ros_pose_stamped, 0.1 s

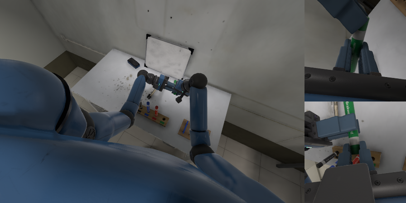R 534 62 968, 21 39 -90, 8 -92 -38, 19. L 578 77 941, 13 -96 -26, -40 18 -90, 19. Base. Camera 90 26 1603, 45 19 -87, 40 -92 0
right_pose: {position: {x: 0.5340, y: 0.0622, z: 0.9678}, orientation: {x: -0.974, y: -0.018, z: -0.113, w: 0.196}}
right_gripper: {position: 0.0189}
left_pose: {position: {x: 0.5780, y: 0.0768, z: 0.9407}, orientation: {x: 0.203, y: -0.766, z: 0.606, w: 0.074}}
left_gripper: {position: 0.0187}
base: {forward: 0.0000, left: 0.0000, turn_left: 0.000}

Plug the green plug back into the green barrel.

right_pose: {position: {x: 0.5342, y: 0.0623, z: 0.9685}, orientation: {x: -0.974, y: -0.018, z: -0.112, w: 0.196}}
right_gripper: {position: 0.0339}
left_pose: {position: {x: 0.5781, y: 0.0773, z: 0.9405}, orientation: {x: 0.202, y: -0.766, z: 0.606, w: 0.076}}
left_gripper: {position: 0.0000}
